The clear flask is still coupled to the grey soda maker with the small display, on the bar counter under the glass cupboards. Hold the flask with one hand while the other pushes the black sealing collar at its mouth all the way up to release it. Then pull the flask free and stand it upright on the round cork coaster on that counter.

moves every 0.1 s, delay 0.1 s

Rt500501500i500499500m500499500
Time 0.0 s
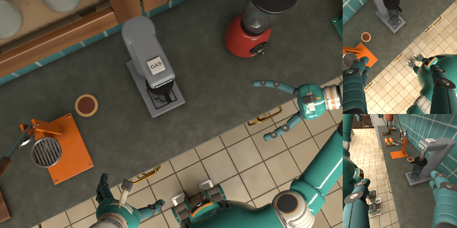C582 R560688281414549490484492598126t500425646i512574647m488574647e643724269 L473674228509595528594501465126t500575645i512426647m488426647e427663167

R496502499500502500500t500509500i500491500m500491500 L499506504501501499500
R490506498499505499500t500512500i500488500m500488500 L496515509504502498500
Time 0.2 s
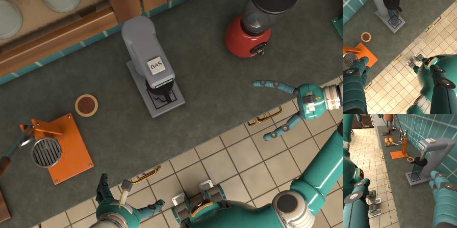C582 R560688281414549490484492598126t500426646i512573647m488573647e643724269 L473674229509595528594501465126t500575645i512426647m488426647e427663167

R482510497498508498500t500511500i500489500m500489500 L493526516507502496500
R474514495498512497500t500508499i500490499m500490499 L490536523510503494500
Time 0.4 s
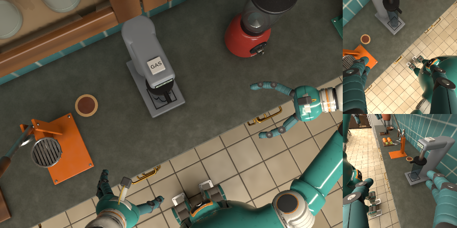C582 R558689281414550492487493599116t500433646i512566647m488566647e643724269 L472677230511595530593501464126t500575645i512426647m488426647e425665167

R471517495498514497500t500507500i500489500m500489500 L489542527511504493500
R470517495498514497500t500506500i500489500m500489500 L489544528511505492500e479528484
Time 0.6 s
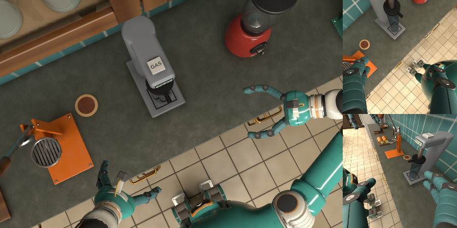C582 R551693280415553501498495600102t500439646i512558647m488558647e644722268 L470687237517591539592499461126t500575645i512426647m488426647e421670165

R470517495498514497500t500506500i500488500m500488500 L490543528512505492500
R470517495498514497500t500507500i500489500m500489500 L490543528512505492500
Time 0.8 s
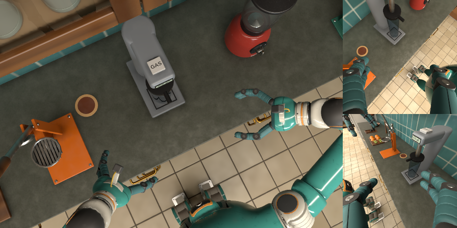C582 R545697279417555509508496600092t500443646i512552647m488552647e646719266 L468696243523586545591497458126t500575645i512426647m488426647e416676162

R471517495497514497500t500507500i500489500m500489500 L490544528512505493500
R471517496497515498500t500508500i500488500m500488500 L491544530512504493500
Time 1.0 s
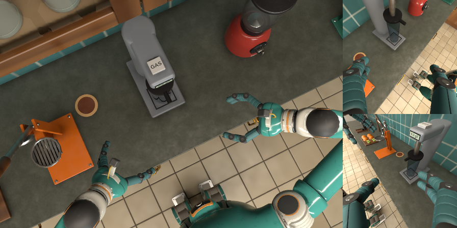C582 R539701278420557517518497598081t500447646i512545647m488545647e646713265 L466705249529581551589497454126t500575645i512426647m488426647e413682159

R471518497498515498500t500509500i500488500m500488500 L492543530512504492500
R470519498498514497500t500509500i500488500m500488500 L493543531512505492500
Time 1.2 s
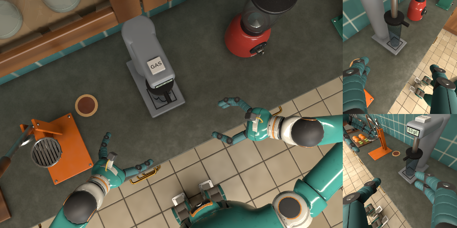C582 R532705277423559524529499596070t500451646i512539647m488539647e643708266 L464715256535574557587496451126t500575645i512426647m488426647e410687158

R471519499498514497500t500509500i500488500m500488500 L494544532512505493500e494517507
R471519499498514497500t500509500i500488500m500488500 L496544532512504493500
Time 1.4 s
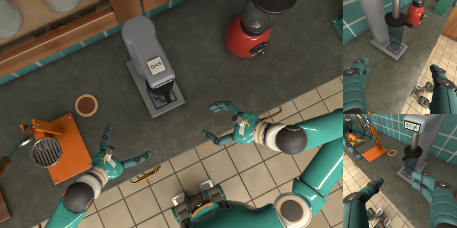C582 R526709277427562531539500592058t500457646i512532647m488532647e636707272 L463724262541567562585496447126t500575645i512426647m488426647e408691158

R472519500498514497500t500512500i500487500m500487500 L498542533512504492500
R472520501498515497500t500512500i500488500m500488500 L499542534512504492500
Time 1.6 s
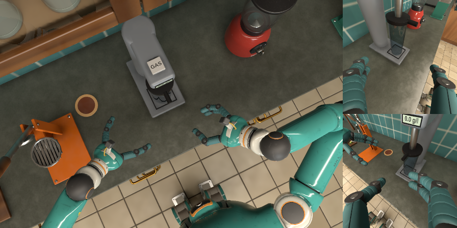C582 R520713277432564537548500588046t500462646i512525647m488525647e626706278 L462733269546559566583497444126t500575645i512426647m488426647e407695160

R473522504497515497500t500512500i500494500m500494500 L502541536512504493500
R475523506497514497500t500513500i500495500m500495500 L507539536512504493500
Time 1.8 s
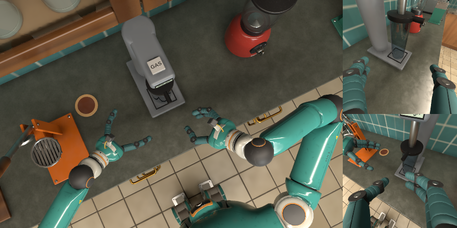C582 R514718277439566543558500582031t500469646i512518647m488518647e615706283 L462742276552551569581497441126t500575645i512426647m488426647e406701165

R479522507498513498500t500513500 L511534533511504493500
R484519508499511498500t500504498i500494498m500494498 L512527529510503494500
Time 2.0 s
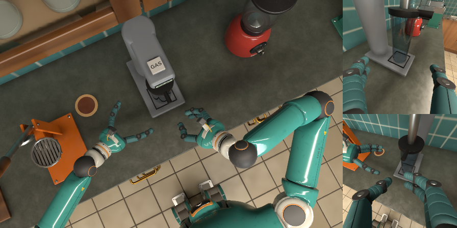C582 R509723279445569547566501575022t500477646i512516647m488516647e605706286 L464750284557542571579498438126t500575645i512426647m488426647e405710172

R488515507499508498500t500512495i500489496m500489496 L512519523508502495500
R493511506499506499500t500504499i500497499m500497499 L511512517505501497500
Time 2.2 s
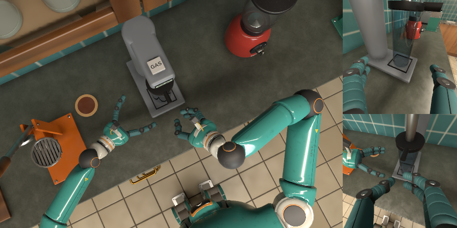C582 R506727280450570551571500570015t500481645i512513646m488513646e598707287 L467755290560535572577499436126t500575645i512426647m488426647e405721178

R496507504499504499500t500511497i500495498m500495498 L507507510503501498500
Rt500513495i500493497m500493497 L503502504
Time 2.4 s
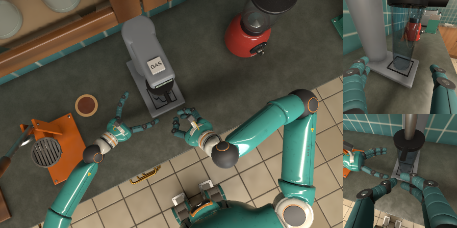C582 R504729281452571552574500567005t500486643i512509645m488509645e595708287 L469757293561532572576500436126t500575645i512426647m488426647e406728181

Rt500498501i500504501m500504501
Rt500493504i500507503m500507503
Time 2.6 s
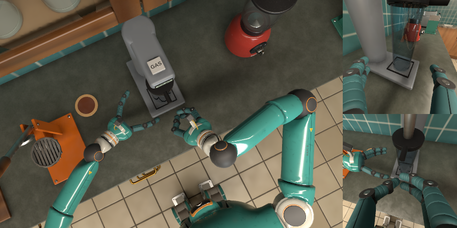C582 R504729282453571552575500567000t500494641i512506643m488506643e594708288 L469758294562531572576500435126t500575645i512426647m488426647e406730182

Rt500491505i500506503m500506503 Lt500499500i500501500m500501500
R499502502t500500503i500499502m500499502 L504502502t500491500i500509500m500509500
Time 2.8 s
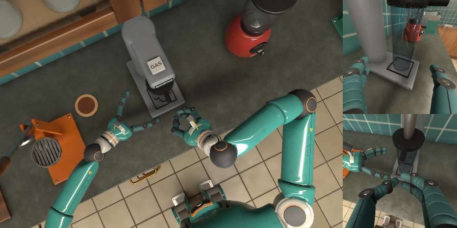C582 R504729282453571552574500567007t500487644i512511646m488511646e594708287 L469758293562531572576500435126t500575645i512426647m488426647e407730182

R497505505t500504501 L509505506t500488500i500512500m500512500
R495509509t500505500i500495500m500495500 L516508513t500489500i500511500m500511500
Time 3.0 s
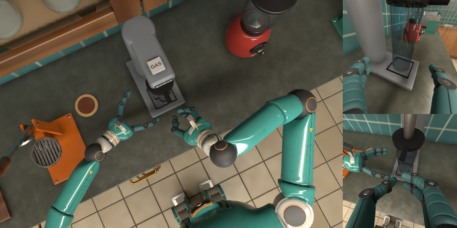C582 R504730282453571552574500567007t500487646i512511647m488511647e594708288 L470758294562531572576500435122t500570646i512431647m488431647e407730182

R493511514500501500500t500506500i500494500m500494500 L521510519t500491500i500509500m500509500
R491510517t500502499i500499499m500499499 L525509522t500494500i500504500m500504500
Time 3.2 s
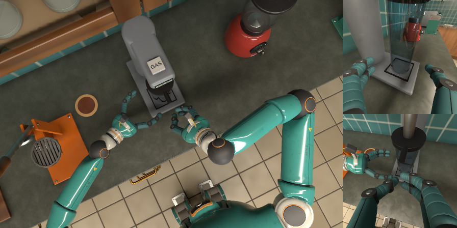C582 R503732284453571553574500567001t500490646i512508647m488508647e594709288 L474760297562531572576500435108t500563646i512438647m488438647e408730186

R489508517t500506497i500496498m500496498 L525506524t500497500i500500499m500500499
R490506516t500512494i500491496m500491496 L523503523t500501500i500504500m500504500e516496528
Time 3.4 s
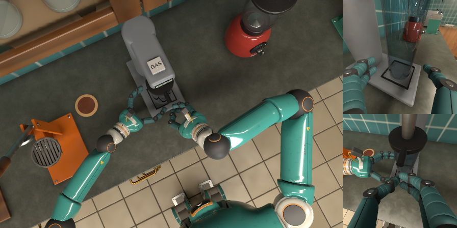C582 R500734288454571553575500566000t500492645i512506646m488506646e593711288 L480762302562531572576500435101t500559646i512441647m488441647e411731192

R491503514501501501500t500517492i500487495m500487495 L519502520i500502500m500502500e514496523
R492501511i500488495m500488495 L514500516500500500500t500499500i500504500m500504500e512498518
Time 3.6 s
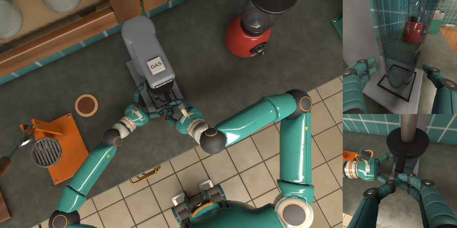C582 R498735292454571553575500566000t500496643i512504645m488504645e592712288 L484763307562531572576500435101t500560646i512442647m488442647e414731198

R494501508t500507497i500494498m500494498 L510501512t500489501i500509501m500509501e509499513
R497499505t500500501i500499500m500499500 L506499507t500497500i500502500m500502500e505498508
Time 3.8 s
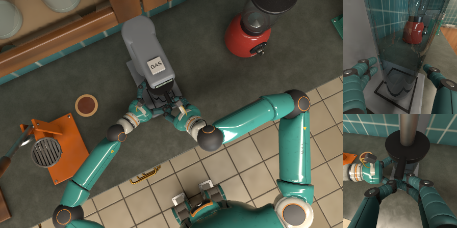C582 R496735294454570554576500565000t500497643i512503645m488503645e591713288 L487763311562531572576500435099t500559646i512444647m488444647e417730202

R499500502t500498500i500501500m500501500 Lt500500499i500498500m500498500e502499503
Rt500499500 L500500500
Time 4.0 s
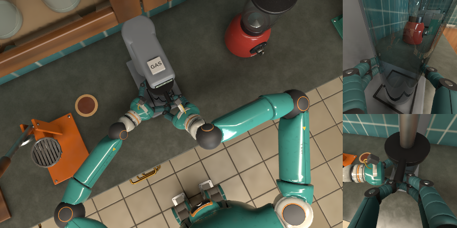C582 R496736295454570554576500565000t500496644i512503646m488503646e591713288 L488763312562531572576500435090t500554647i512447647m488447647e418730204

Ri500499500m500499500
Rt500501500 Lt500501500
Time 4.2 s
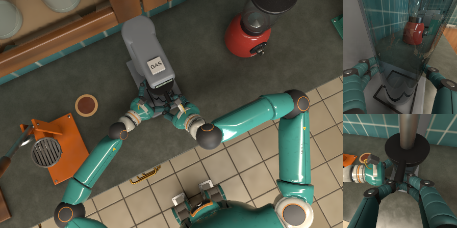C582 R496735295453570554576500565000t500495644i512504646m488504646e591713288 L488763312562531572576500435096t500557646i512444647m488444647e418730204

Rt500502500
Lt500494500i500505500m500505500
Lt500487500i500511500m500511500
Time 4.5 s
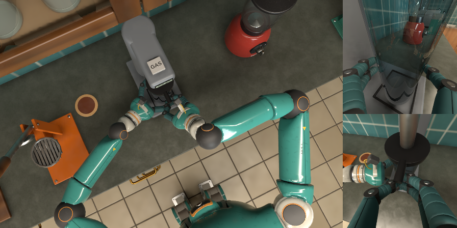C582 R496735295454570554576500565000t500495645i512504646m488504646e591713288 L488763312562531572576500435097t500558645i512443647m488443647e418730204

R500499500i500498499m500498499 Li500512500m500512500
R500498500 Li500512500m500512500
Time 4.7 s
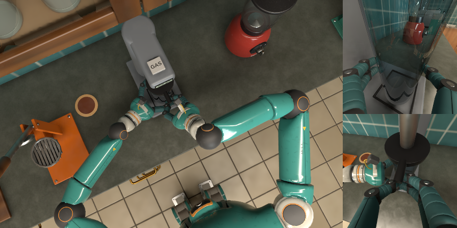C582 R496735295453570554576500565000t500495645i512504646m488504646e591713288 L488763312562531572576500435088t500553646i512447647m488447647e418730204

Lt500496500i500512500m500512500
R500499500 Lt500501500i500512500m500512500
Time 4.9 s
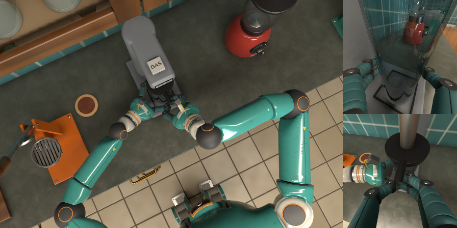C582 R496735295453570554576500565000t500495645i512504646m488504646e591713288 L488763312562531572576500435074t500546646i512455647m488455647e418730204

R500499500 Lt500506500i500502500m500500499
L501500500500501500500t500498500i500503499m500503499
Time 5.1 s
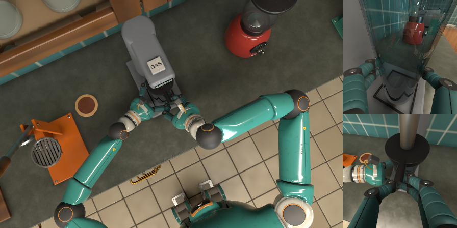C582 R496735295453570554576500565000t500495645i512504646m488504646e591713288 L488763312562531572576500435070t500546646i512459647m488459647e418730204

Lt500488500i500506499m500507499
R500498500 Lt500483499i500513498m500513499
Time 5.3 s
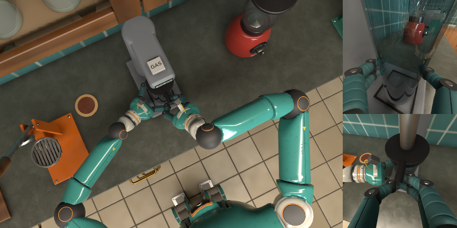C582 R496735295453570554576500565000t500495645i512504646m488504646e591713288 L488763312562531572576500435073t500549646i512460647m488459646e418731204

Lm500513499
R500497499 Lt500483498i500518498m500518498
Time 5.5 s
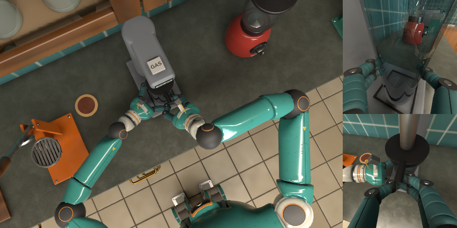C582 R496734295453570554576500565000t500495645i512504646m488504646e591713288 L488763312562531572576500434068t500545646i512460646m488460646e418731204

R500494499
R500489500
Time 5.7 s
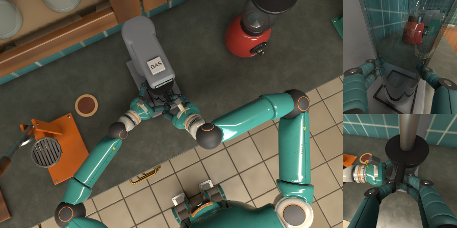C582 R496734295454570554576500565000t500495645i512504646m488504646e591712288 L488763312562531572576500435067t500545646i512461646m488460646e418731204

R500486500
R500483500t500508496i500493497m500493497
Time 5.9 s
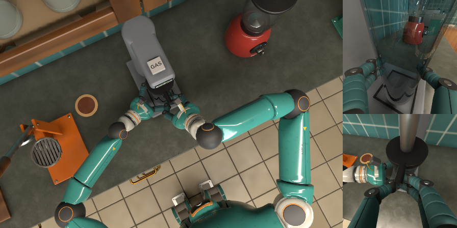C582 R496733295454571554576500565000t500495645i512504646m488504646e590711288 L488763312562531572576500435067t500545646i512461647m488461646e418731204

R500485499t500514493i500488495m500489495
R500488500t500515492i500487494m500488494
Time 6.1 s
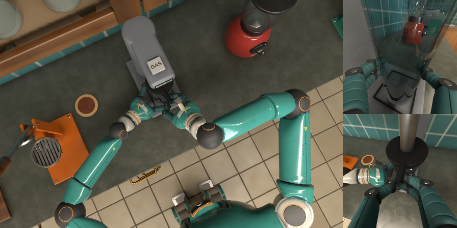C582 R496729295453570554576500565000t500496645i512504646m488504646e590710288 L488763312562531572575500434067t500546646i512462647m488461647e418731204

R500491500
R501493500
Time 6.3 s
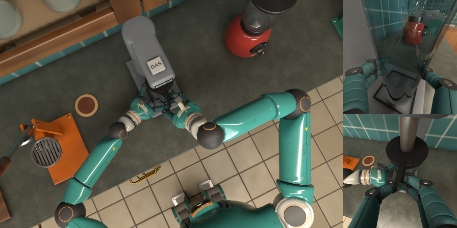C582 R496727295453570554576500565000t500497644i512503646m488502646e590708288 L488763312562531572575500434067t500546646i512462647m488462647e418731204

R501495500
hold
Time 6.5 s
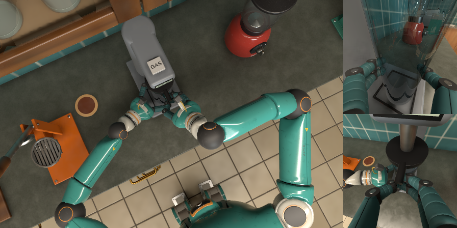C582 R496725295454570554576500565000t500497644i512503646m488502646e590707288 L488763312562531572575500434067t500546646i512462647m488462647e418731204

hold
R507503496t500512494i500490495m500491496 L500497500
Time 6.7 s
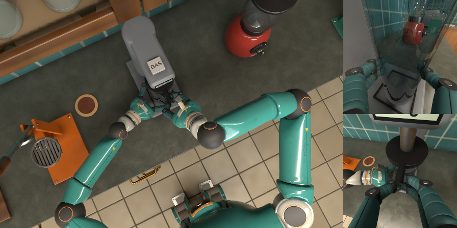C582 R496724295454570554576500565000t500497644i512503646m488502645e590707288 L488763312562531572576500434067t500546646i512462647m488462647e418731204

R515505491t500492504i500510504m500511504 L500495500
R526501489t500453509i500540508m500543508 L501492499
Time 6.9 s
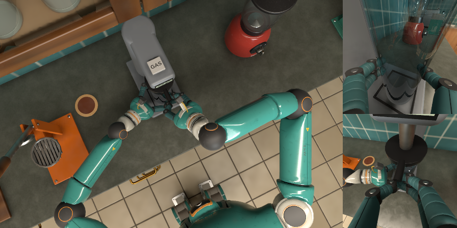C582 R498725294454570554576500565000t500497644i512502646m488502646e590707288 L488762312562531572576500434067t500546646i512462647m488462647e418730204

R533494490t500437504i500567502m500562503 L500492498
R536485494t500442499i500555499m500556499 L495494495
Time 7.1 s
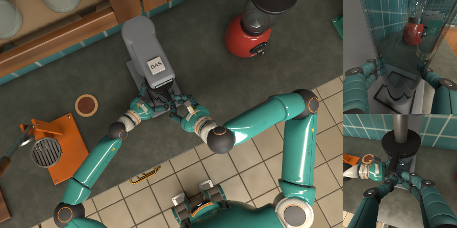C582 R502725292453570554576500565006t500488649i512512650m488512650e595707287 L488761312562531572576500434067t500546646i512462647m488462647e418729204

R535480498t500462493i500540493m500540493 L490497491
R533476502t500480494 L483498486
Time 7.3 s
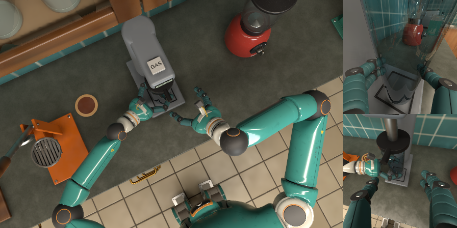C582 R510722291453570554576500565094t500443651i512556652m488554652e602706286 L487760311562531572576500435067t500546646i512462647m488462647e417728203

R530475505 L477499482500499500500
R526477507t500496498i500504498 L469500480500495500500
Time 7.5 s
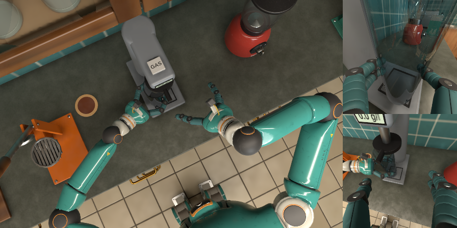C582 R519715291453570554576500565126t500426647i512571648m488572648e609704284 L483759307562531572576500435067t500546646i512462647m488462647e415728200

R520480507t500500499 L464499480500490500500
R515485506 L464500484500486500500
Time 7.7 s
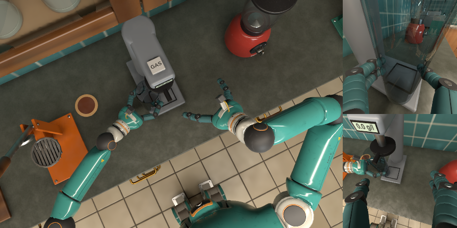C582 R523712292453570554576500566126t500424646i512573647m488574647e615702282 L478759304560531574578500437067t500546646i512462647m488462647e411728194

R511490504 L468499488500484500500
R506495503 L470500492500483500500e502452493
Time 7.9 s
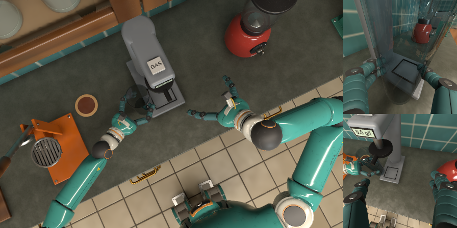C582 R526708294453570554576500566126t500425645i512574647m488574647e618701281 L470759300552531580584500445067t500546646i512462647m488462647e409721188

R502498501 L471499495500483500500
L472502496499483500500
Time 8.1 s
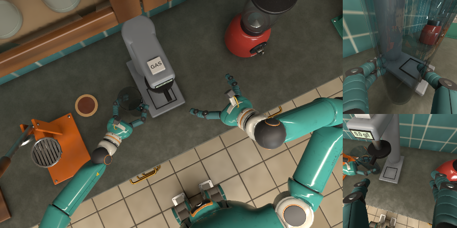C582 R528707295453570554576500565126t500425645i512574646m488574647e619700280 L461759298539530587591500459067t500546646i512462647m488462647e409710186

L472499497499482500500
L474500498499482500500
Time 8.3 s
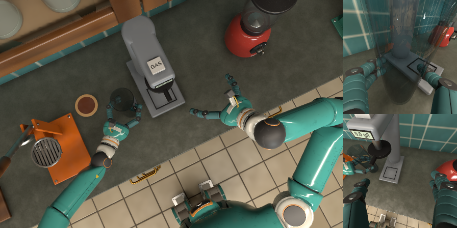C582 R528707294453570554576500565126t500425645i512574646m488574647e619700280 L455759297528531591596500471067t500546646i512462647m488462647e410704186

L476500499500483500500
L476501499500483500500
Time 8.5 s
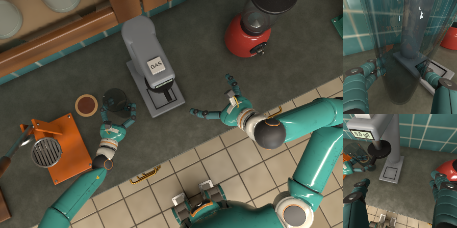C582 R528707294453570554576500565126t500425645i512574646m488574647e619700280 L449759297515531594599500484067t500546646i512462647m488462647e412699186

L476501500499483500500
L476500501499483500500
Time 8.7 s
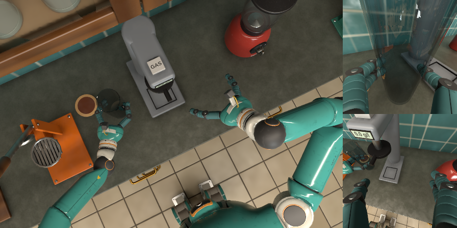C582 R528707294453570554576500565126t500425645i512574646m488574647e619700280 L443759296503531595600500497067t500546646i512462647m488462647e413697187

L477500502500482500500
L476501502500482500500
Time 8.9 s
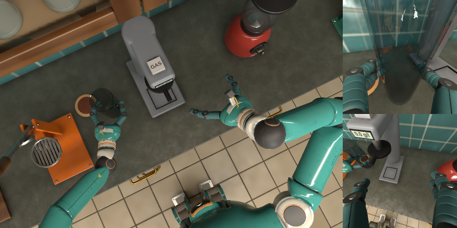C582 R528707294453570554576500565126t500425645i512574646m488574647e619700280 L438759296491531595600500509067t500546646i512462647m488462647e414695189

L475501503500483500500
L475501504500483500500
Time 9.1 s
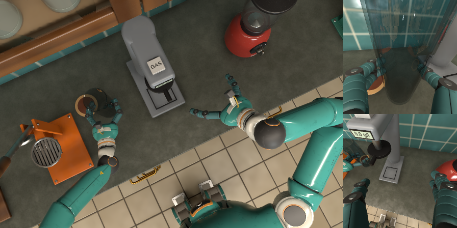C582 R528707294453570554576500565126t500425645i512574646m488574647e619700280 L434759297482531593598500519067t500546646i512462647m488462647e416694191

L474502504500482500500
L472502505499483500500
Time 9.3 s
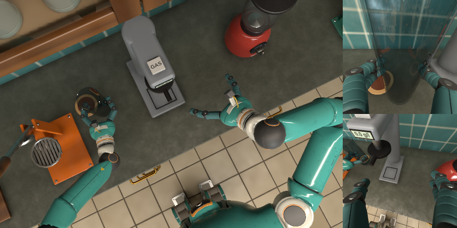C582 R528707294453570554576500565126t500425645i512574646m488574647e619700280 L426759298467531589594499535067t500546646i512462647m488462647e417694194

L470503506499483500500
L472504506500485500500
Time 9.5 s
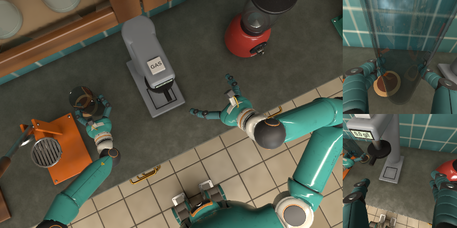C582 R528707294453570554576500565126t500425645i512574646m488574647e619700280 L421760298459531586590500544067t500546646i512462647m488462647e419694197

L475505506500488500500
L479504505500491500500
